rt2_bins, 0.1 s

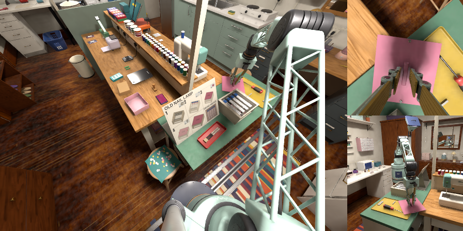R 1054 181 844, 0 0 -100, 30 -95 0, 29. Base. Camera 41 245 1565, 48 27 -84, 50 -87 0

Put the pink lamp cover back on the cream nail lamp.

0 128 128 128 128 128 128 255 128 128 128
